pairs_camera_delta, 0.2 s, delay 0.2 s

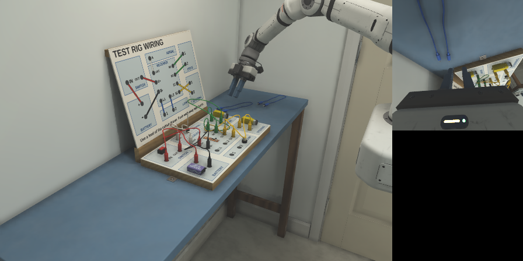R 153 -151 1357, -39 92 2, 64 29 -71, 22. Base. Camera 1346, 0 -90 -43

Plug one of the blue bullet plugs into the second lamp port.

position x=+3 y=-11 z=+38 rotation rx=+1.5 ry=+1.5 rz=+2.1 | base forward=+0 left=+0 turn_left=+0.0
